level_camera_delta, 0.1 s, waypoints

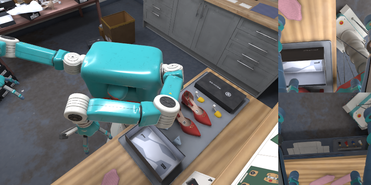R -590 588 423, 0 100 0, 99 0 -17, 126, tips 0 -73 123, 72 0 123, 0 72 123, -72 0 123. L -189 643 263, 0 100 0, -99 0 17, 126, tips 0 73 123, 73 0 123, 0 -73 123, -73 0 123. Base. Camera 925, 0 80 60, 100 0 0

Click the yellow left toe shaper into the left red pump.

R499501500500500500500i500500500r500500500 L499500501500500500500
